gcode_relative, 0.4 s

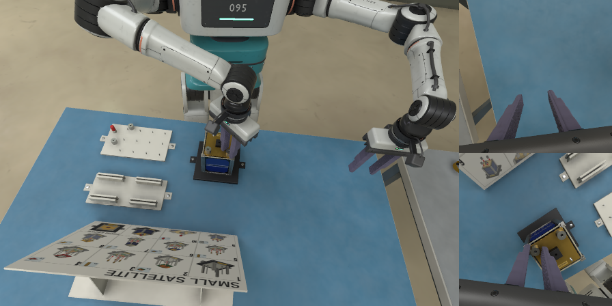R 470 -44 993, 0 0 -100, -80 -60 0, 23. L 559 350 989, 0 0 -100, -20 -98 0, 52. Base. Camera 834 -138 1603, -50 13 -86, 12 99 8

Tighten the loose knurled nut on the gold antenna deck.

T1 G91 G1 X-0.2 Y-0.1 Z0.7 A0.0 B0.1 C47.6 S23.5
